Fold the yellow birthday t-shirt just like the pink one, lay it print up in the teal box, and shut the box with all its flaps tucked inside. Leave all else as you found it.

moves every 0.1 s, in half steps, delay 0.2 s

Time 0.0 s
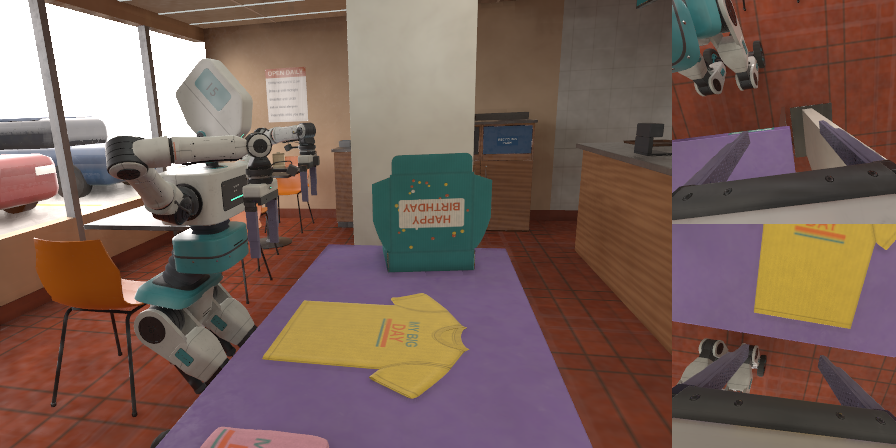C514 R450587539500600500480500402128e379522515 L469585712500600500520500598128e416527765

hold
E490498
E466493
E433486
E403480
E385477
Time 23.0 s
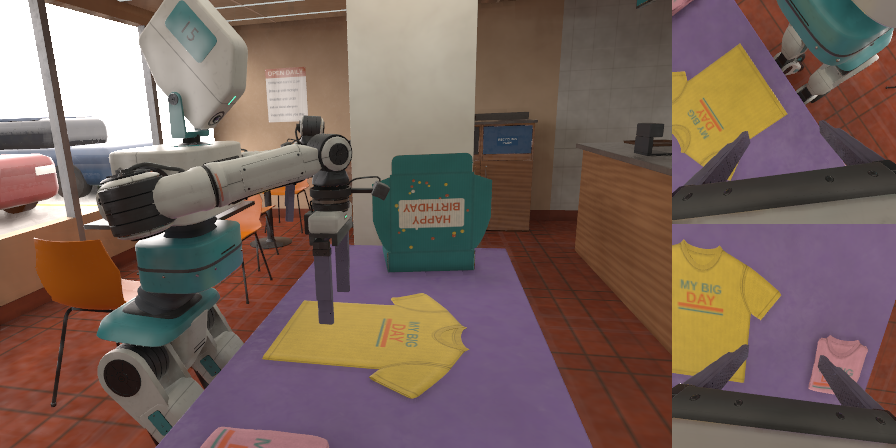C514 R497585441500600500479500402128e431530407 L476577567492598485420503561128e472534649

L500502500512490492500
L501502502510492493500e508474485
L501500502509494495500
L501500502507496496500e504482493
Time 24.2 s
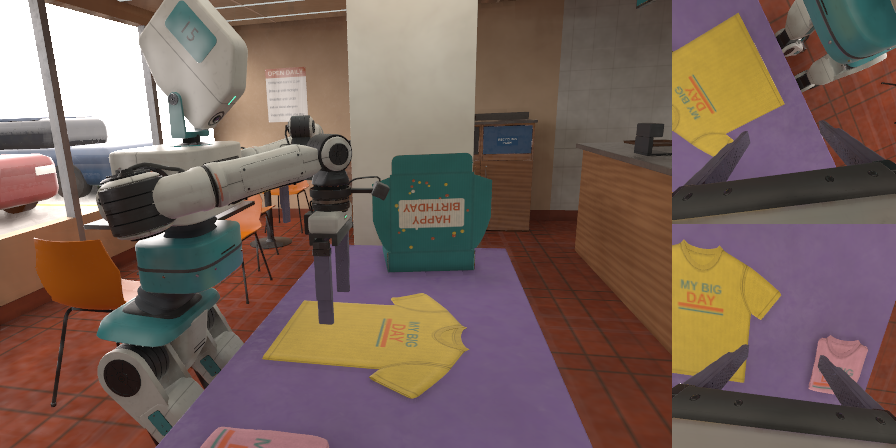C514 R497585441500600500479500402128e431530407 L475578566500600500413500550128e477522641

R532522509500500500493 L488514433500464500484e534480431
R532520509 L487516435498464501500e526480434
R532520509502500499494 L488516439498464499494
R530520508 L488518439499464498500
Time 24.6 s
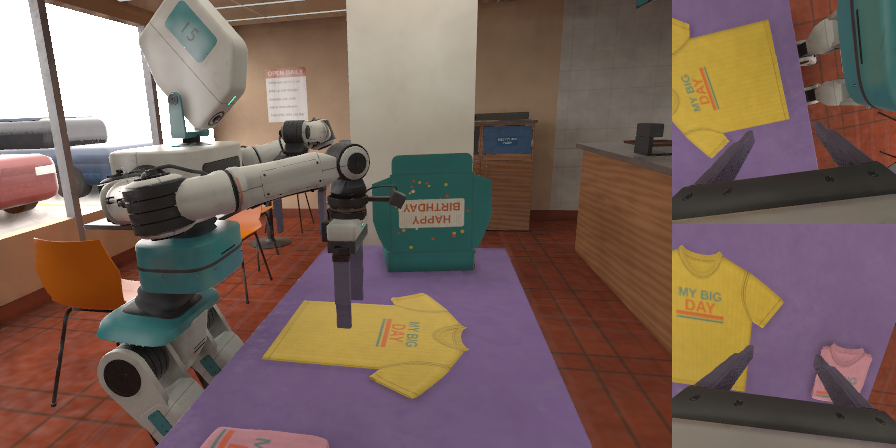C514 R505590443500600500479500402111e438532411 L472581549500600501402499521110e487517623

R528520508499500498494 L488518441500464500494
R528522508 L489520443498466501500
R528522508500500500494 L490522445498466501494
R525522507 L490524445498464501500
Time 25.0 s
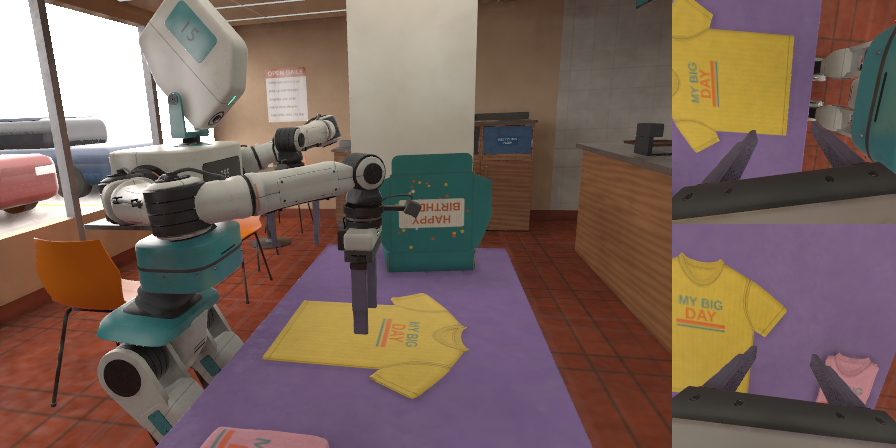C514 R511594445500600500479500402099e442533414 L470585538500600501400500497098e490515611

R525522507499500498495 L488524445498464499495
R523524508 L489524449498464499500
R521524508500500500494 L491526450498464501494
R523522508 L490528453500466500500
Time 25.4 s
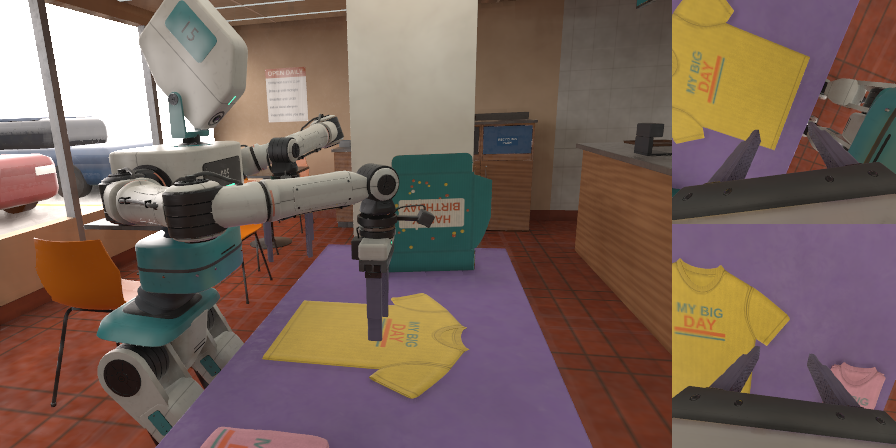C514 R517599446500600500479500402088e447535417 L467590525500600500405500469087e492515597

R521524506499500498494 L490526453499466498494e496500447
R518524505 L491526455499464498500e493498450
R518524505500500500494 L491528455498464501494
R518524505500500500500 L491530457498466501500
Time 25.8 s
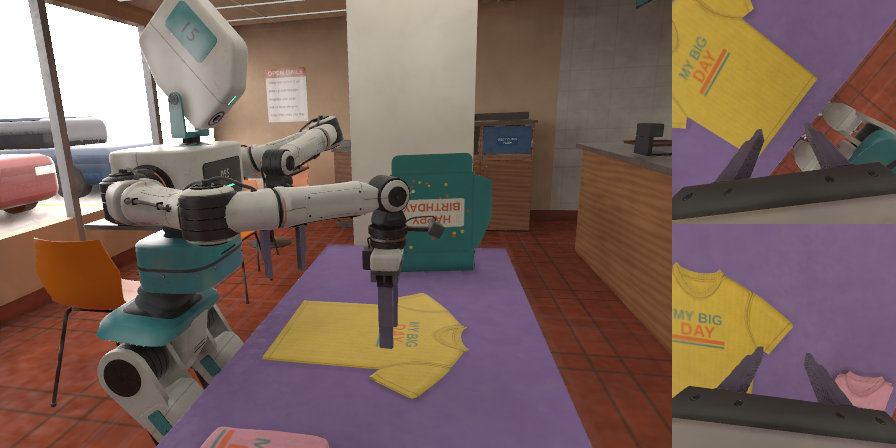C514 R521605448500600500479500402076e451537421 L465596515500600501417501444075e492516585

R516524506499500498496 L492528459498466501495
R516524506 L492530461500468500500
R516526506500500500495 L493532462499472498496
R514526506 L493536464498474499500
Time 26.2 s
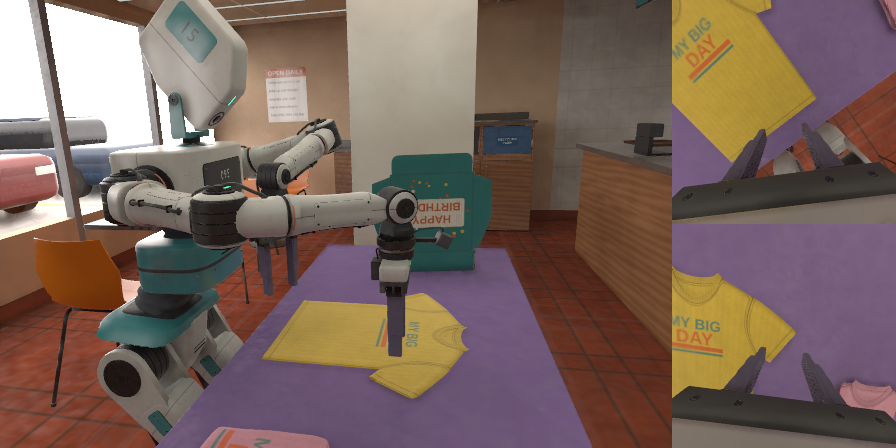C514 R525610449500600500479500402066e454540424 L463603505500600500435500424064e490517574

R512526505500500500496 L491538465498476501495
R512528505 L492540467500476500500
R511528503499500498496 L493540469499474498495
R511528503 L493542469498474499500
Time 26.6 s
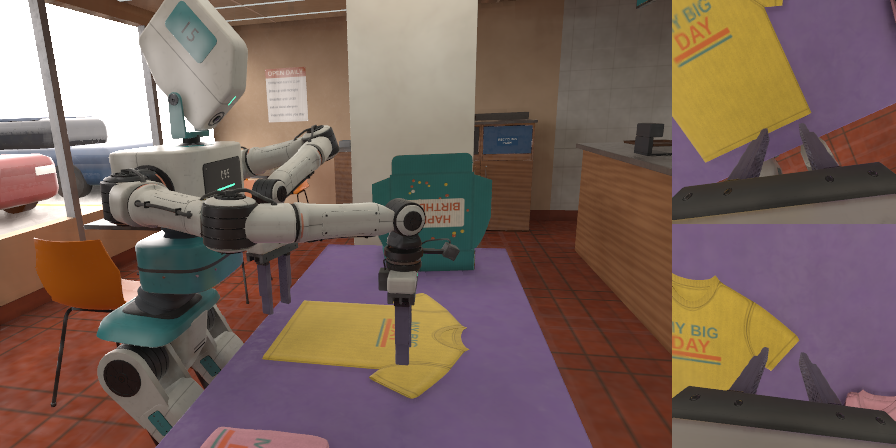C514 R528616450500600500479500402057e457543428 L461611497500600501452500412055e488522565

R509528503500500500495 L493544471498474501495
R509530503 L496546472500474500500
R507528504 L495544476500478500500
R504516501 L496526487498486501500
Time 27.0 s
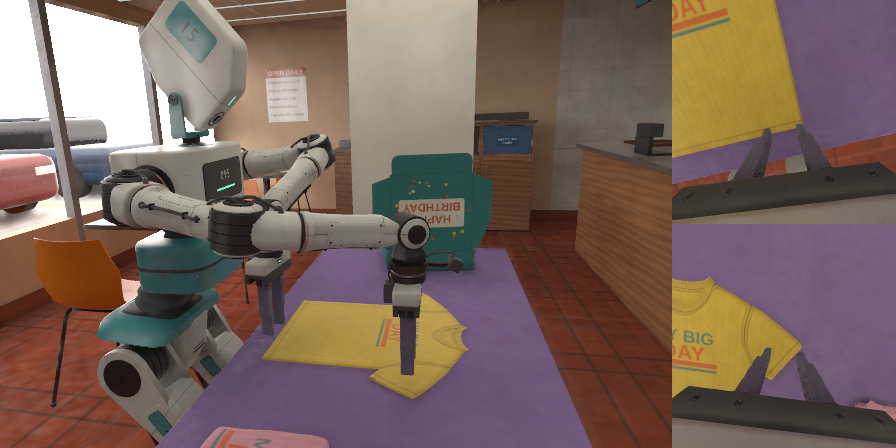C514 R531623451500600500479500402048e459546431 L460621490500600500471500404045e486527557

hold
R501500502 L500500500499500498500
hold
hold
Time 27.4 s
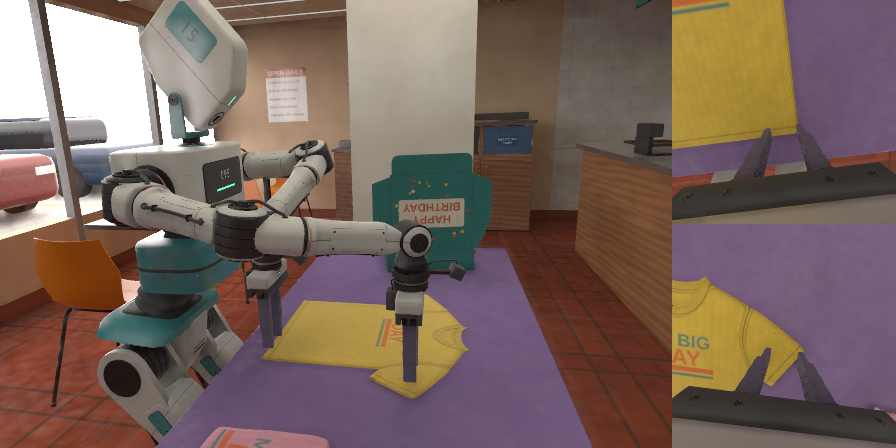C514 R532626451500600500479500402048e460548433 L459626488500600500480500402045e484531553

R500514500 L501512502
R500526500 L499526502
R501528502 L499528502
R502522501 L499522502
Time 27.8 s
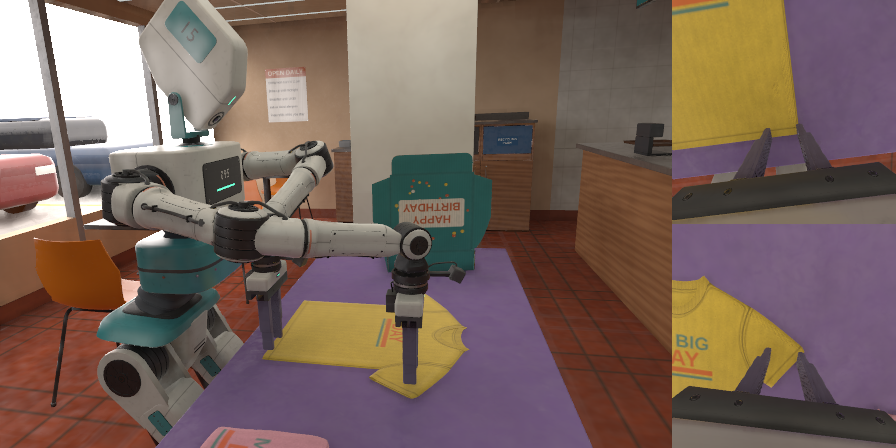C514 R532628451500600500479500402048e460548433 L459628488500600500479500402045e484531553

R500518500 L499518502
R500514500 L500516500
R502512499 L500512500
R502510499 L500508500
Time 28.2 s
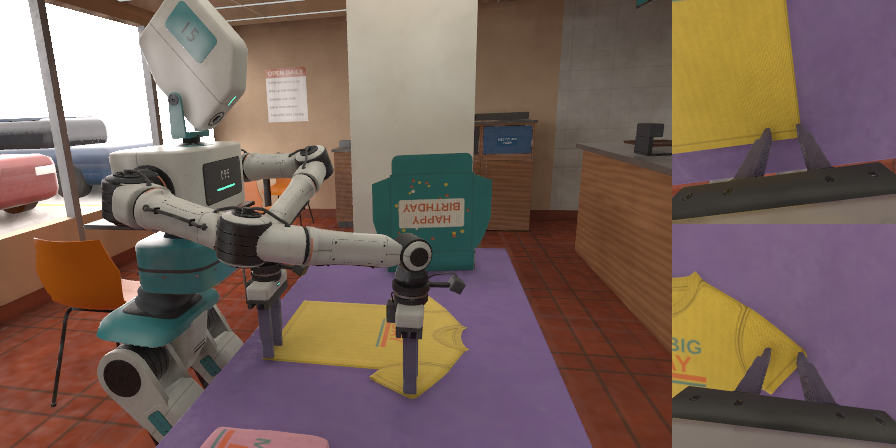C514 R532633452500600500479500402048e460551434 L459633489500600500479500402045e484534552

L500508500
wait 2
R500506500500500500492 L500506500500500500495
R500504500500500500490 L500504500500500500490
hold
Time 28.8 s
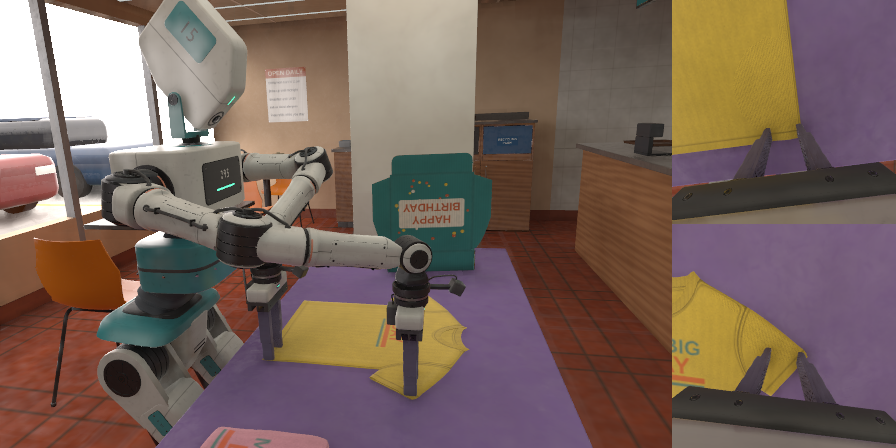C514 R532633452500600500479500402048e460551435 L459633489500600500479500402045e484535552

hold
hold
R499504498500500500497
hold
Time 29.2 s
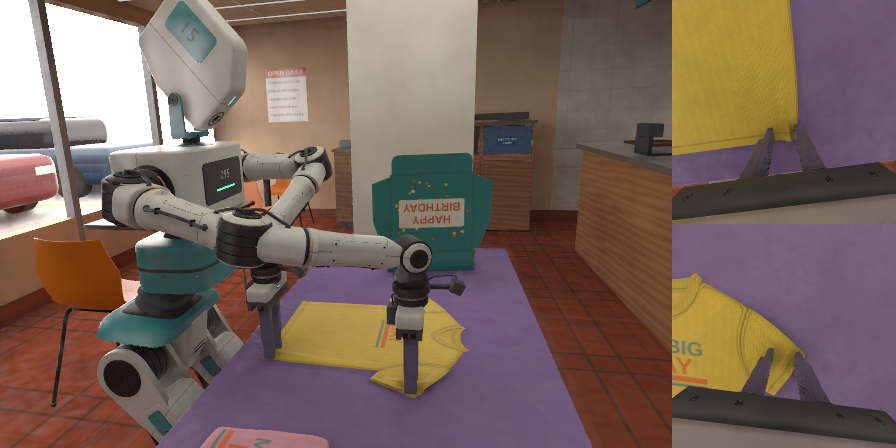C514 R532633452500600500479500402038e460551435 L459633489501600500479500402036e484535552

hold
R499504498500500500496 L500504500500500500494
hold
hold
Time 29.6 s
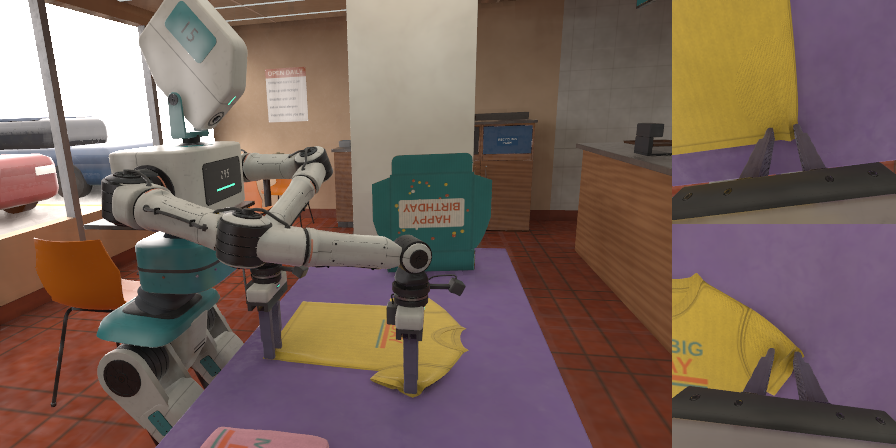C514 R532633452500600500479500402031e460551435 L459633489501600500479500402036e484535552

hold
R499504498500500500494 L500504500499500502495
hold
L501504502500500500500
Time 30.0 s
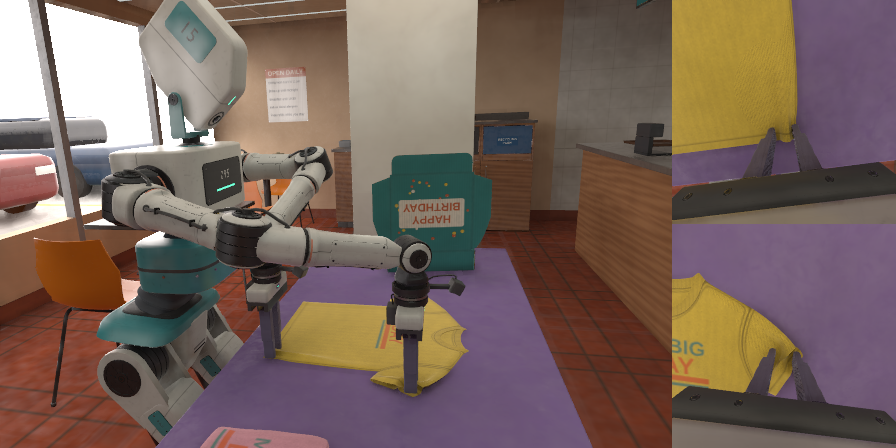C514 R532633452500600500479500402025e460551435 L459633489500600500479500402025e484535552

R500504500500500500495 L500504500500500500495
hold
R500504500500500500495 L500504500500500500495
hold
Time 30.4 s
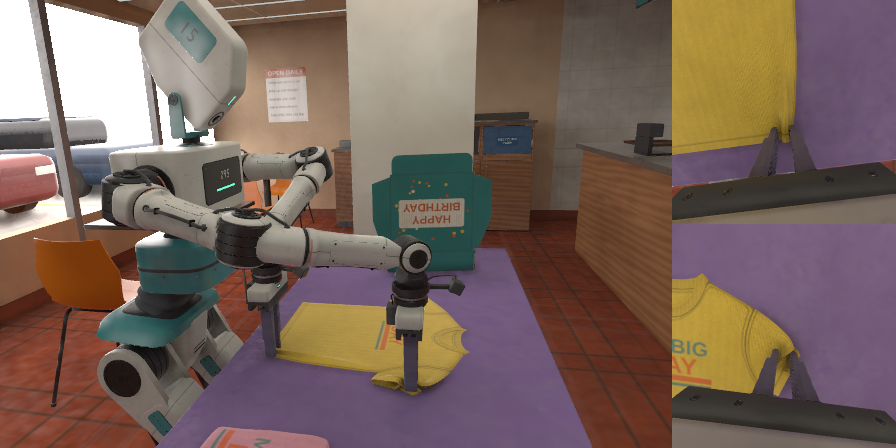C514 R532633452500600500479500402021e460551435 L459633489500600500479500402020e484535552

hold
R499504498501500502495 L500504500500500500494
hold
hold
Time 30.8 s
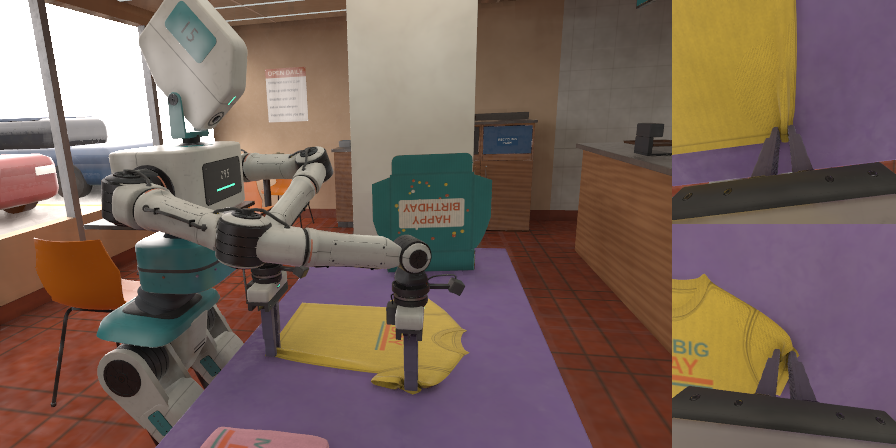C514 R532633452500600500479500402011e460551435 L459633489500600500479500402011e484535552

hold
R499504498500500500494 L501504502500500500494
R499504498500500500494 L501504502500500500494
hold
hold
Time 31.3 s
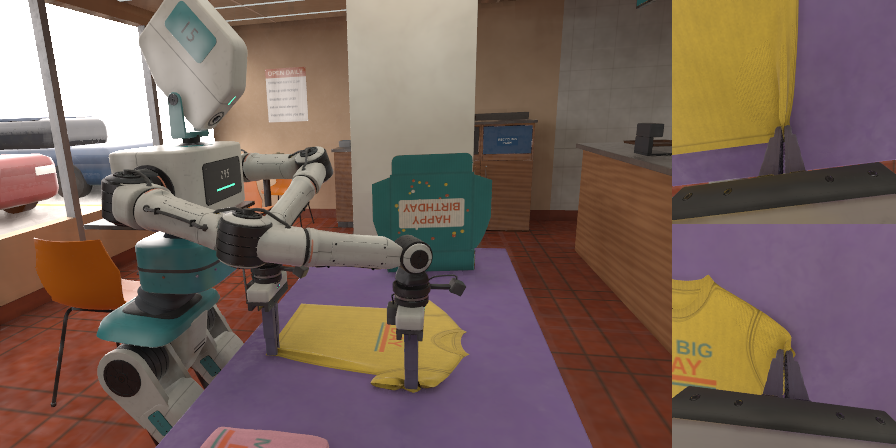C514 R532633452500600500479500402004e460551435 L459633489500600500479500402004e484535552

hold
L501504502500500500490
hold
hold
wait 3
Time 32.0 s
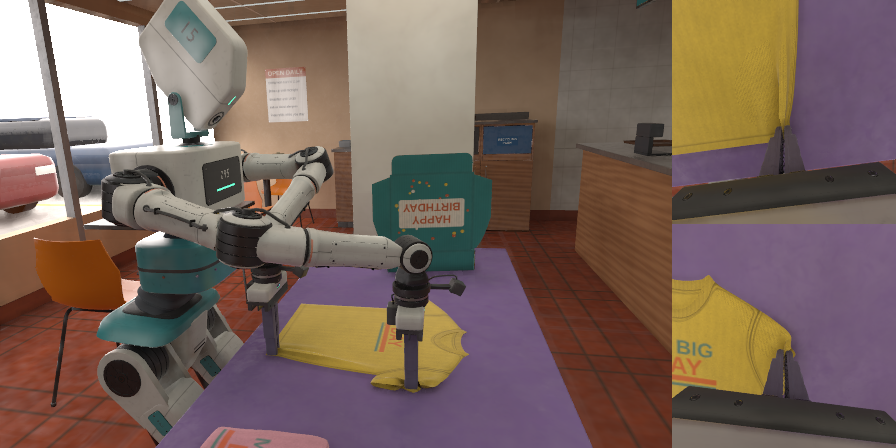C514 R532633452500600500479500402004e460551435 L459633489500600500479500402003e484535552

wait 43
R498494501 L501498502
R499484502 L501490504
R499474504 L501484504
R498468507 L500480506
R499462511 L500478508
R500454515 L501476510
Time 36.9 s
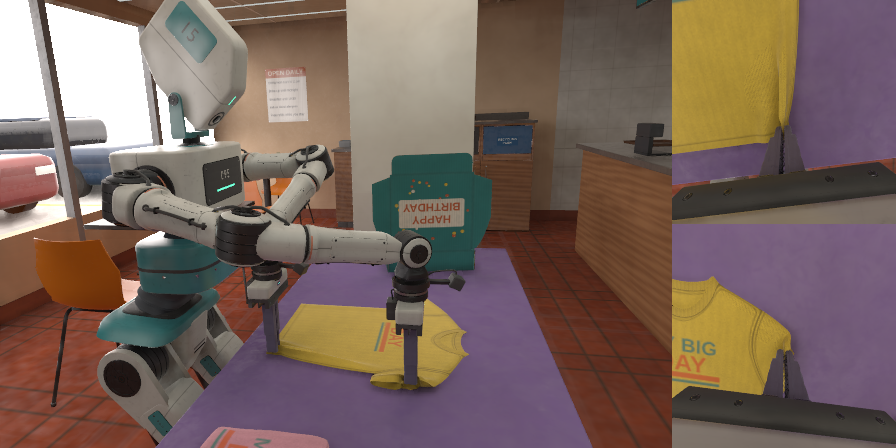C514 R532629452500600500479500402004e460549433 L459631489500600500479500402003e485533554

R501446516 L502470512
R499440519500502500500 L504466513
R500436521 L505462515501502502500
R502430520500504500500 L505460517501504502500
